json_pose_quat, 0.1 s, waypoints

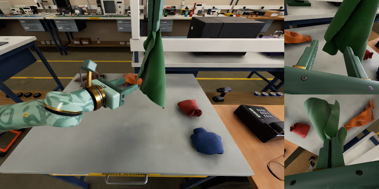R 543 -33 1206, 24 -1 -97, 52 85 12, 3. L 513 50 1026, 76 -60 -25, -62 -79 -1, 50. Base. Head 0 43. Camera 197 0 1269, 73 0 -68, 0 -100 0
{"right": {"position": [0.543, -0.033, 1.206], "rotation": [0.116, 0.274, 0.954, 0.031], "gripper": 0.003}, "left": {"position": [0.513, 0.050, 1.026], "rotation": [0.196, 0.747, -0.261, 0.579], "gripper": 0.050}, "base": [0.000, 0.000, 0.000], "head": [0.000, 0.752]}

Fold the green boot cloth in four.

{"right": {"position": [0.543, -0.033, 1.205], "rotation": [0.117, 0.267, 0.956, 0.029], "gripper": 0.000}, "left": {"position": [0.545, 0.025, 1.017], "rotation": [0.197, 0.748, -0.260, 0.579]}, "base": [-0.001, 0.000, 0.000]}
